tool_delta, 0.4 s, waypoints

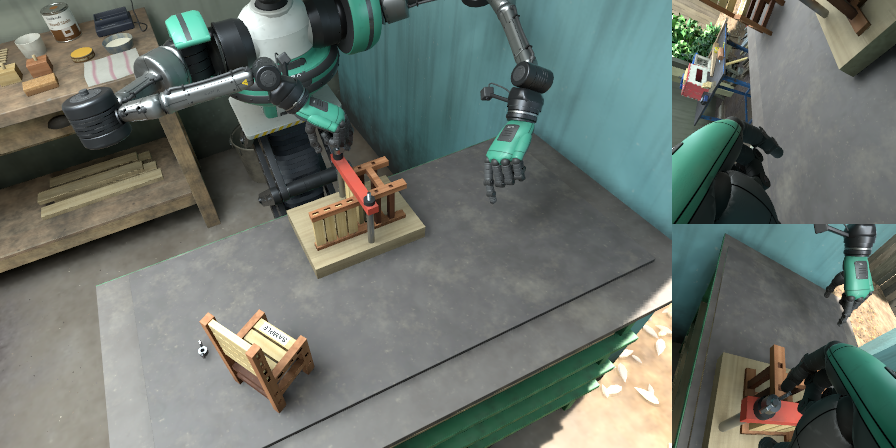R -66 635 810, 1 100 -1, 100 -1 -1, 29, tips 15 17 124, 15 80 125, 6 43 74, -9 40 66, -22 39 59. L 302 701 715, 24 93 -29, 77 0 64, 55, tips 15 0 125, 15 -94 126, 6 -44 74, -10 -41 66, -21 -39 59. Base. Camera 843, -7 74 67, 100 9 0

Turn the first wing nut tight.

R489472500500500500499t500500500i499497501m500500499r500500500l500500500 L500499500500500500501i500501500m500500500r500500499l500500500 B500500500
